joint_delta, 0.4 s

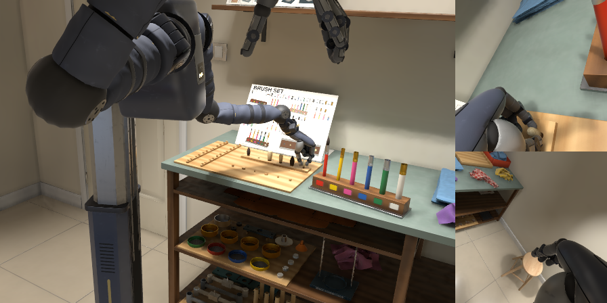R joints -49 80 105 116 98 -107 17, 316 -469 582, 0 0 -100, 100 0 0, 96, tips 15 -12 123, 21 106 124, 4 106 125, -13 107 122, -28 104 102. L joints -1 32 22 74 40 -51 -17, 460 561 42, 0 0 -100, -97 -24 0, 0, tips 15 -36 124, 16 -59 125, 6 -43 73, -10 -40 65, -21 -39 58. Torso joints 851. Base. Camera 282 -1073 643, -7 94 -33, 100 9 3

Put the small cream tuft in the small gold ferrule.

L488514512555496455532499t501495499i501503499m500500496r500500496l500499496 B500500500
